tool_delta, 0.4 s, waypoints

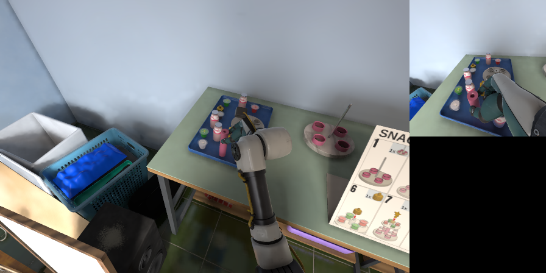R 87 476 475, -60 75 28, 42 0 91, 12, tips 15 27 124, 16 63 125, 6 43 73, -10 40 65, -21 39 58. Base. Head -14 37. Camera 575, 2 71 71, 100 -3 0

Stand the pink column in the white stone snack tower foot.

R540501452495500505488t501512497i501490497m500500496r500500496l501501496 E500500
